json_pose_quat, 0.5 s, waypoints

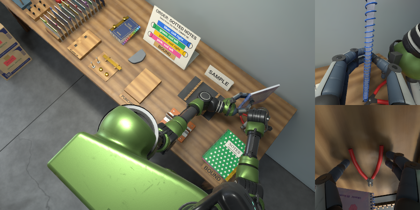R 626 -39 16, -2 1 -100, -99 17 2, 84, tips 0 -51 145, 12 50 147, -12 50 147. L 671 39 130, 86 -50 0, -50 -86 -4, 2, tips 0 9 146, 12 -10 146, -12 -9 146. Base. Camera 22 69 1336, 26 23 -94, 66 -75 -1
{"right": {"position": [0.626, -0.039, 0.016], "rotation": [0.005, 0.644, -0.765, -0.008], "gripper": 0.084, "thumb": [0.000, -0.051, 0.145], "index": [0.012, 0.050, 0.147], "middle": [-0.012, 0.050, 0.147]}, "left": {"position": [0.671, 0.039, 0.130], "rotation": [0.172, 0.679, -0.197, 0.686], "gripper": 0.002, "thumb": [0.000, 0.009, 0.146], "index": [0.012, -0.010, 0.146], "middle": [-0.012, -0.009, 0.146]}, "base": [0.000, 0.000, 0.000]}

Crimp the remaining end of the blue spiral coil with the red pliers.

{"right": {"position": [0.626, -0.040, 0.016], "rotation": [0.005, 0.647, -0.763, -0.008], "thumb": [0.000, -0.052, 0.145], "index": [0.012, 0.051, 0.147], "middle": [-0.012, 0.051, 0.146]}, "left": {"position": [0.678, 0.036, 0.109], "rotation": [0.172, 0.679, -0.198, 0.686], "gripper": 0.000, "thumb": [0.000, -0.010, 0.136], "index": [0.012, 0.008, 0.136], "middle": [-0.012, 0.013, 0.134]}}
